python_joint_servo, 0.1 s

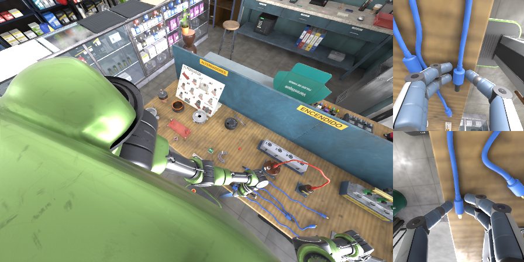R joints 52 23 46 -31 -94 -46, 312 -612 17, 0 -4 -100, 100 0 0, 20, tips 0 -19 145, 12 19 146, -12 18 146. L joints -52 21 49 25 -100 53, 313 -119 18, 3 16 -99, -100 0 -3, 23, tips 0 20 145, 12 -19 146, -12 -19 147. Torso joints 839. Base. Camera 85 37 977, 38 29 -88, 61 -79 0
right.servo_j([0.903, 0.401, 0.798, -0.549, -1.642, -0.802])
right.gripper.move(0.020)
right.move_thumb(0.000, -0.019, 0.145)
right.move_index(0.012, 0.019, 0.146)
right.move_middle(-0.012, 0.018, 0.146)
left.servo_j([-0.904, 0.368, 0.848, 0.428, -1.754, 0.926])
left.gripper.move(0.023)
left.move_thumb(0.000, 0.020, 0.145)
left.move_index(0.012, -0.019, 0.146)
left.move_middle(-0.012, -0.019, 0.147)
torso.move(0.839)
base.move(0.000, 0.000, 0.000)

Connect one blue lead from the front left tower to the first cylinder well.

right.servo_j([0.903, 0.410, 0.773, -0.548, -1.628, -0.793])
right.gripper.move(0.012)
right.move_thumb(0.000, -0.014, 0.145)
right.move_index(0.012, 0.015, 0.146)
right.move_middle(-0.012, 0.013, 0.146)
left.servo_j([-0.905, 0.376, 0.831, 0.429, -1.747, 0.924])
left.gripper.move(0.021)
left.move_thumb(0.000, 0.022, 0.146)
left.move_index(0.012, -0.015, 0.146)
left.move_middle(-0.012, -0.014, 0.147)
